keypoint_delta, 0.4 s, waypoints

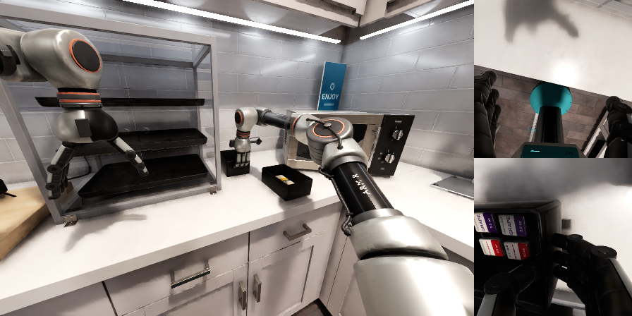R 10 279 720, -11 96 25, 37 27 -89, 0, tips 0 -11 144, 23 7 146, 0 6 146, -23 5 146. L -296 158 320, 0 100 0, 84 0 55, 126, tips 0 76 145, 23 -74 147, 0 -74 147, -23 -74 147. Base. Camera 346, 0 33 94, 100 0 0

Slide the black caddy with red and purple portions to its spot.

R532500359500500500500500500t500519489i500491496m500490495r500491495 L500500499 B500500500
